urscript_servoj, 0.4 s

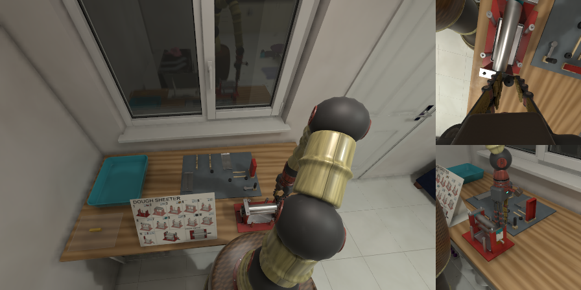R joints 54 15 40 108 1 18 -141, 284 -344 179, 0 1 -100, 100 -8 0, 31. Torso joints 379. Base. Camera 45 150 1090, 60 -31 -74, -46 -89 0
servoj([0.9429, 0.2574, 0.7050, 1.8788, 0.0239, 0.3057, -2.4567])
rq_move(194)
set_torso([0.379])
set_base([0.000, 0.000, 0.0000])

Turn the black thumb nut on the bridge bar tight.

servoj([0.9438, 0.2564, 0.7052, 1.8797, 0.0253, 0.3051, -2.4583])
rq_move(254)
